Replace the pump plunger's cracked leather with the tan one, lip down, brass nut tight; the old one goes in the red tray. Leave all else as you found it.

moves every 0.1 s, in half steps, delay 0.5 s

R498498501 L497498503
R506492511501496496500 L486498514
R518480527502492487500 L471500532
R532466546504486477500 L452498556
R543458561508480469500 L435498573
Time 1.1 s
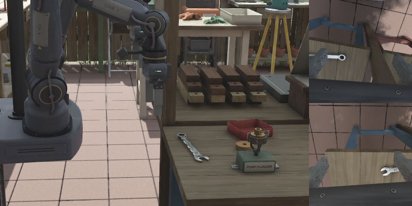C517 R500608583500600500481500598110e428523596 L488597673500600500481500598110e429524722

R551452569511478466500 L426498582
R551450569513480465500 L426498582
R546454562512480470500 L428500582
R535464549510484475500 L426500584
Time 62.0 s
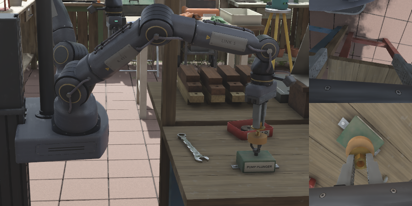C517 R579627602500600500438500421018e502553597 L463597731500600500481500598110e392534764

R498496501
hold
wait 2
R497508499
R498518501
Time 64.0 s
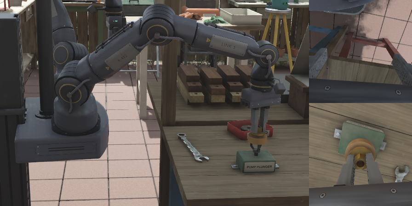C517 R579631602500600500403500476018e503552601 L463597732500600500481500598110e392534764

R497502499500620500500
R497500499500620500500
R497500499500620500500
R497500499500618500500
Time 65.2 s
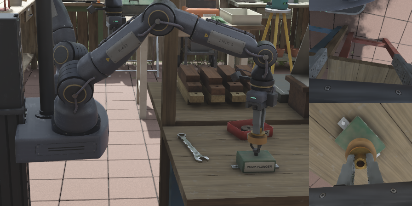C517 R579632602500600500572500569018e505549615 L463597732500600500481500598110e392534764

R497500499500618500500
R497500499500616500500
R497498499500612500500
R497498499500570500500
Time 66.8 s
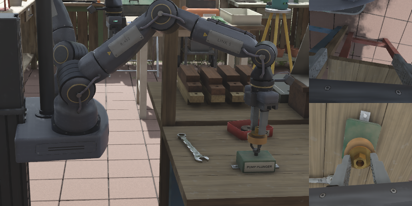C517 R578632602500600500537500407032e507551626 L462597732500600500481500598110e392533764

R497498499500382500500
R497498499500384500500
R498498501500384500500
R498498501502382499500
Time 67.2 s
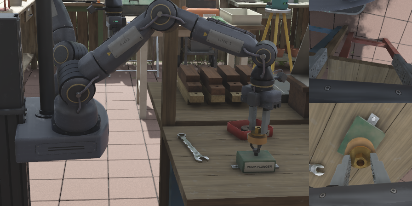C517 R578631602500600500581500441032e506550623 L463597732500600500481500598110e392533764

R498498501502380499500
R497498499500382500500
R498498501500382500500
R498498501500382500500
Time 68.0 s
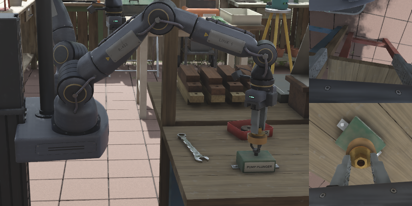C517 R578631602500600500543500590032e504549612 L463597732500600500481500598110e392533764

R498498501500380500500
R498498501500380500500
R498500501500384500500
R498500501499382498500
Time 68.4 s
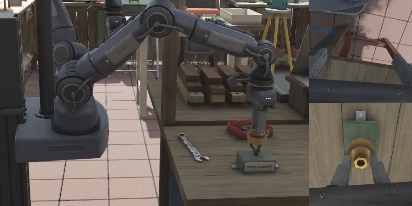C517 R578631602500600500460500592032e503550607 L462597732500600500481500598110e392533764

R497500499499384498500
R498500501500382500500
R498502501500380500500
R498502501500390500500
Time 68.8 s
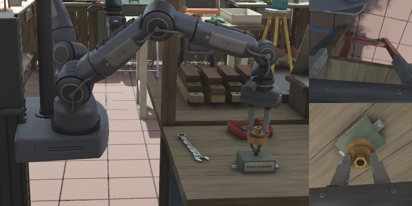C517 R578631602500600500404499527032e503551603 L463597731500600500481500598110e392533764

R497500499500432500500
R497498499500474500468
hold
hold
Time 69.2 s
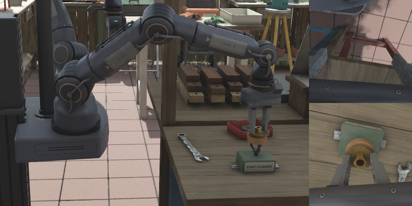C517 R579631602500600500418500443032e503553599 L463597732500600500481500598110e392533764

hold
hold
hold
R497498499499508498500
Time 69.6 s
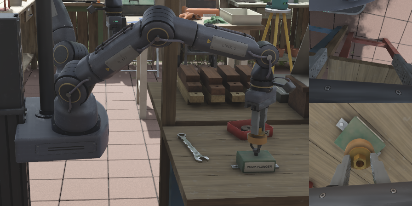C517 R578631602499600500439500421032e503554597 L463597731500600500481500598110e392533764

R497498499500550500500
R497498499500594500500
R497498499500612500500
R497498499500616500500
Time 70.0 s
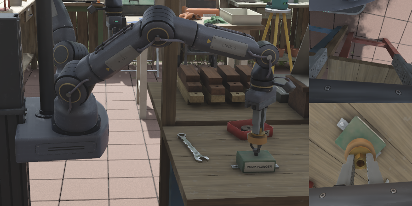C517 R579631602500600500439500421018e503554597 L463597732500600500481500598110e392533764

R497498499500618500500
R497498499500618500500
R497498499500620500500
R497498499500620500500
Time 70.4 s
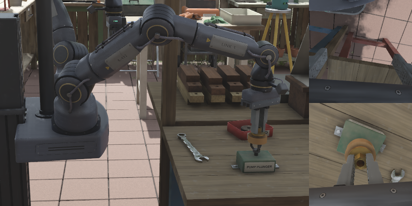C517 R579632602500600500406500466018e503552600 L463597732500600500481500598110e392533764

R496498499500618500500
R496498499500616500500
R496498499500618500500
R496498499500620500500
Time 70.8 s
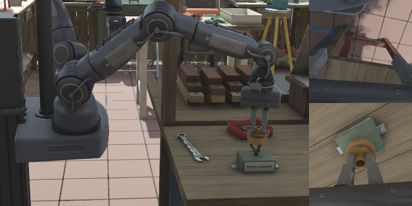C517 R579632602500600500414500550018e503551604 L463597732500600500481500598110e392533764

R496498499502618499500
R496498499502620499500
R496498499500618500500
R496498499500618500500
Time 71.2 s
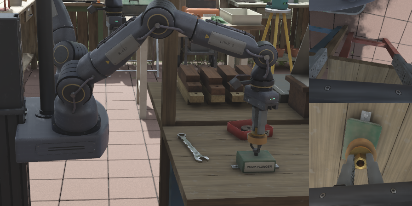C517 R579632602500600500483500598018e504550609 L463597732500600500481500598110e392533764

R496498499502616499500
R496498499502618499500
R496498499502620499500
R497498499502618499500
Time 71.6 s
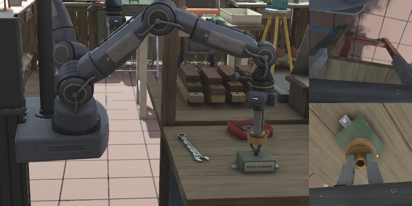C517 R579632602500600500565500576018e504549614 L463597732500600500481500598110e391533764

R497498499500618500500
R497498499500620500500
R497498499502616499500
R497498499500608500500
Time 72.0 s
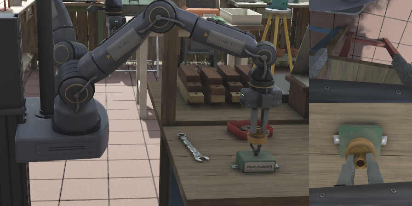C517 R579632602500600500600500499018e505549619 L463597732500600500481500598110e391533764

R497498499500570500500
hold
R497498499500504500500
hold
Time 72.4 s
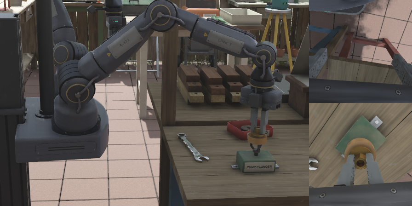C517 R578632602500600500564500423018e507550624 L463597732500600500481500598110e391533764

R497498499500500500514
hold
hold
hold
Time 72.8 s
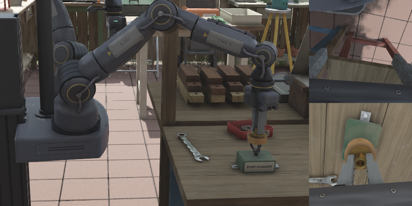C517 R578632602500600500537500407018e507551626 L463597732500600500481500598110e392533764

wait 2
R498498501500492500500
R498494501500452500500
R498492501500408500500
R498494501500388500500
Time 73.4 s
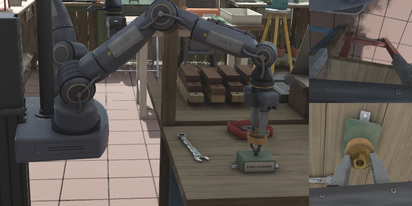C517 R578632602500600500537500407032e507551626 L462597732500600500481500598110e392533764

R498498501500384500500e496498482
R498498501500382500500
R498498501500382500500
R497500499500384500500
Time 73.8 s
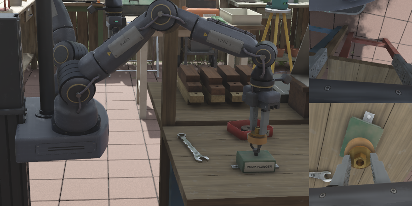C517 R578631602500600500567500426032e506550623 L463597732500600500481500598110e392533764

R497500499500382500500
R497498499500382500500
R498498501500382500500
R498498501500380500500
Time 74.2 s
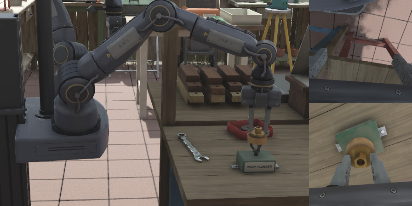C517 R578631602500600500600500502032e505549619 L463597732500600500481500598110e392533764

R498498501500384500500
R498498501500382500500
R498498501500384500500
R497498499500382500500
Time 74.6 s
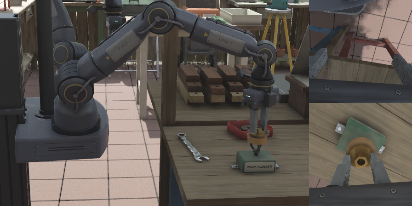C517 R578631602500600500562500579032e504549614 L463597732500600500481500598110e392533764

R497498499500384500500
R498498501500380500500
R498498501500380500500
R498500501500384500500
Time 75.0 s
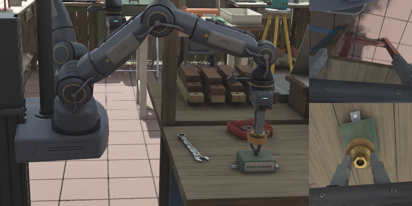C517 R578631602500600500479500598032e504550609 L463597732500600500481500598110e392533764

R497500499499382498500
R498500501499380498500
R498500501500382500500
R498502501500382500500
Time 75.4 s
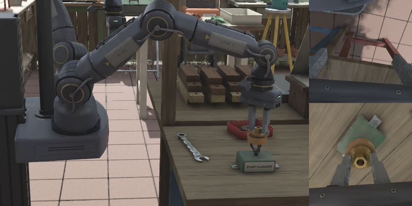C517 R578631602500600500412500547032e503551604 L463597732500600500481500598110e392533764

R498502501500392500500
R496500501500430500500
R497500499500476500468
hold
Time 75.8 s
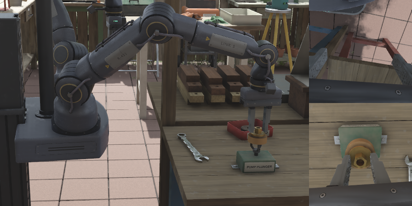C517 R579631602500600500407500462032e503552600 L462597731500600500481500598110e392533764

R498498501
hold
hold
hold
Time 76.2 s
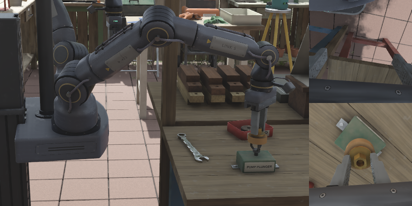C517 R578632602499600500438500421032e503554597 L463597731500600500481500598110e392533764

R497498499500508500500
R497498499500548500500
R497498499500592500500
R497498499500614500500
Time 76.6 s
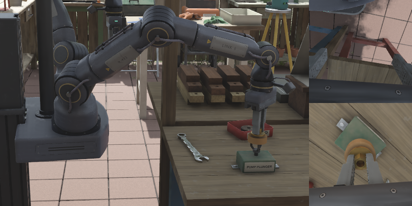C517 R579632602500600500438500421018e503554597 L463597731500600500481500598110e392533764

R497498499500616500500
R497498499500620500500
R497498499500618500500
R497498499500620500500
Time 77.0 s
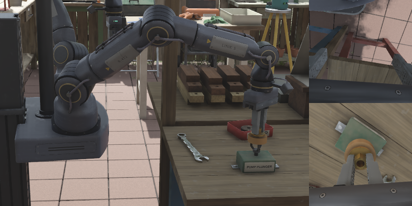C517 R579632602500600500415500447018e503553599 L463597732500600500481500598110e392533764

R497498499500620500500
R496498499500620500500
R496496499500618500500
R496496499500620500500
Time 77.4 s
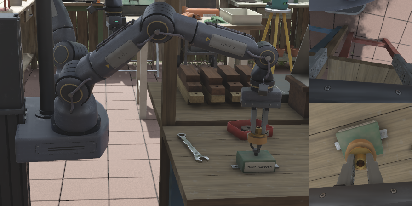C517 R579632602500600500404500530018e503551603 L463597732500600500481500598110e392533764

R496496499500618500500
R496496499500618500500
R497496499500620500500
R497496499502616499500
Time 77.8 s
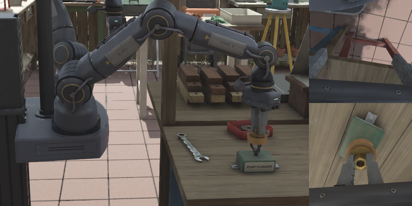C517 R579632602500600500462500592018e504550608 L463597732500600500481500598110e392533764

R497496499502616499500
R497496499500618500500
R497496499500618500500
R497496499500618500500
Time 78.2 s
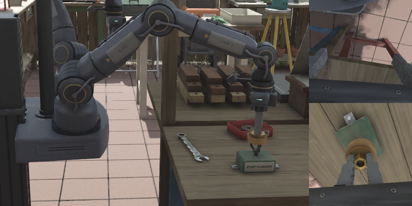C517 R579632602500600500547500588018e504549613 L463597732500600500481500598110e391534764

R497496499500618500500
R497496499500620500500
R497496499500618500500
R497496499500616500500
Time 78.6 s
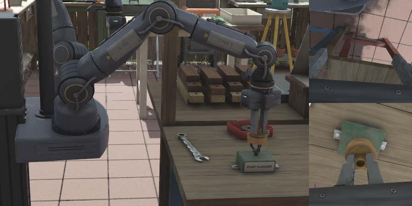C517 R579632602500600500598500521018e505549618 L463597732500600500481500598110e391533764

R497496499500610500500
R497496499499568498500
R497496499499526498500
hold
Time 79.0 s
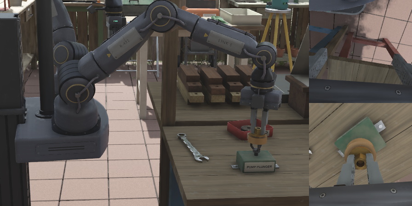C517 R579632602499600500579500439018e507550623 L463597732500600500481500598110e391533764

hold
R497496499500500500514
hold
hold
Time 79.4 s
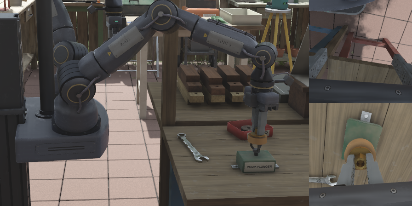C517 R579632602500600500537500407018e507551626 L463597732500600500481500598110e391533764

hold
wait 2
R499498503500490500500
R498496501500450500500
R497494499500408500500
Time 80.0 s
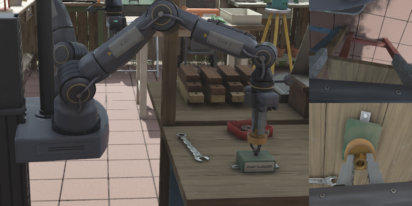C517 R578632602500600500537500407032e507551626 L462597732500600500481500598110e391533764

R497494499500386500500
R498498501500382500500
R498498501500382500500
R498498501500384500500
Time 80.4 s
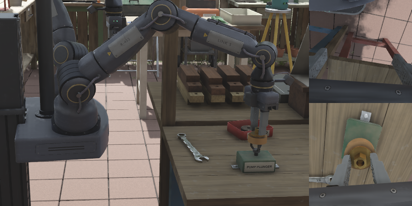C517 R578632602499600500550500413032e507551625 L463597732500600500481500598110e392533764

R498498501500384500500
R497500499500380500500
R497498499500382500500
R497498499500382500500
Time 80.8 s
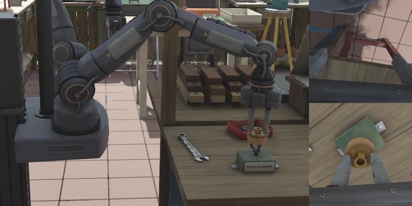C517 R578631602500600500598500482032e506549620 L463597732500600500481500598110e392533764

R498498501500382500500
R498498501500382500500
R498498501500382500500
R498498501500380500500
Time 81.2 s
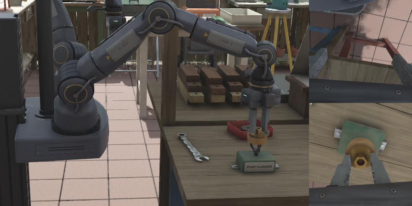C517 R578631602500600500577500563032e505549614 L463597732500600500481500598110e392533764

R498498501500382500500
R498498501500384500500
R498498501500382500500
R498500501500382500500
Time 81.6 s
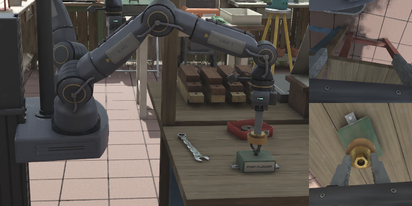C517 R578631602500600500501500600032e504550609 L463597732500600500481500598110e392533764

R498500501500380500500
R496500501500384500500
R496500499500384500500
R497500499500384500500
